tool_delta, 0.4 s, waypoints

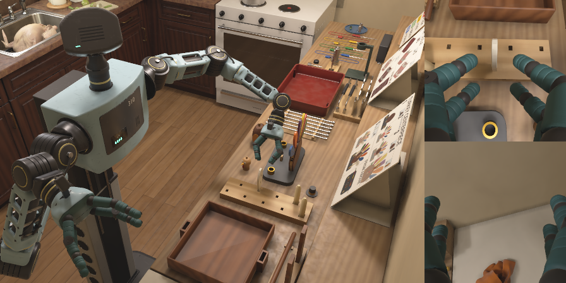R -195 618 487, 76 24 -60, -64 12 -76, 112, tips 19 -66 131, 19 66 131, -19 66 131, -19 -66 131. L 191 1015 1182, -30 70 -65, -91 0 42, 36, tips 19 26 131, 19 -26 131, -19 -26 131, -19 26 131. Base. Camera 1168, 0 62 79, 100 1 0

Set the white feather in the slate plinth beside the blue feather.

R500500498500500500500 L499500508500499501501t500500500i500500500m500500500r500500500 B500499500
